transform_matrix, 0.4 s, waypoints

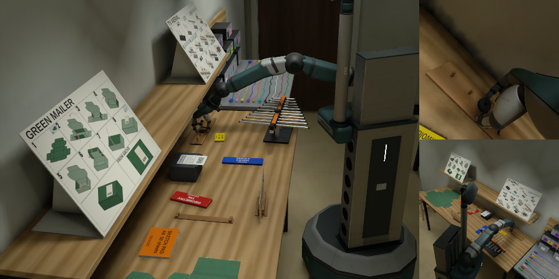R 285 736 23, 0 0 -100, 31 95 0, 23, tips 15 21 124, 15 73 125, 6 44 74. Base. Camera -1791 971 1025, 88 -12 -45, -16 -98 -7
matrix: -0.949 0.315 -0.002 0.285 0.315 0.949 0.001 0.736 0.002 0.001 -1.000 0.023; gripper: 0.023; thumb: 0.015 0.021 0.124; index: 0.015 0.073 0.125; middle: 0.006 0.044 0.074
base: 0.000 0.000 0.000

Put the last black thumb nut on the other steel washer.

matrix: -0.949 0.315 -0.002 0.285 0.315 0.949 0.001 0.736 0.002 0.000 -1.000 0.022; gripper: 0.015; thumb: 0.015 0.027 0.124; index: 0.015 0.068 0.125
